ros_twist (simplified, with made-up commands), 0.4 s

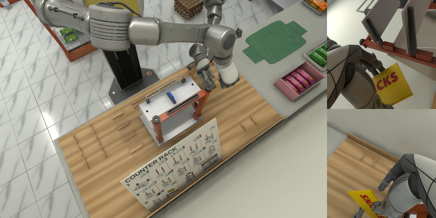R 620 244 1038, -26 19 -95, 96 -1 -27, 13, tips 15 30 135, 16 71 135, 7 47 80, -11 44 71. L 592 226 951, 96 -1 -27, -21 61 -76, 69, tips 11 -7 134, 26 -91 135, 7 -93 135, -11 -47 60. Base. Camera 832 -191 1701, -33 19 -92, 54 84 -2

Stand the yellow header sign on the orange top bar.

right_twist: {linear: {x: -0.004, y: 0.001, z: -0.009}, angular: {x: -0.01, y: -0.01, z: 0.02}}
right_gripper: {position: 0.013}
right_thumb: {thumb_x: 0.000, thumb_y: 0.000, thumb_z: 0.000}
right_index: {index_x: 0.000, index_y: 0.000, index_z: 0.000}
right_middle: {middle_x: 0.000, middle_y: 0.000, middle_z: 0.000}
right_ring: {ring_x: 0.000, ring_y: 0.000, ring_z: 0.000}
left_twist: {linear: {x: -0.010, y: -0.002, z: 0.004}, angular: {x: 0.00, y: -0.02, z: -0.01}}
left_gripper: {position: 0.054}
left_thumb: {thumb_x: 0.000, thumb_y: 0.000, thumb_z: 0.000}
left_index: {index_x: 0.000, index_y: 0.000, index_z: 0.000}
left_middle: {middle_x: 0.000, middle_y: 0.000, middle_z: 0.000}
left_ring: {ring_x: 0.000, ring_y: 0.000, ring_z: 0.000}
cmd_vel: {linear: {x: 0.000, y: 0.000}, angular: {z: 0.000}}
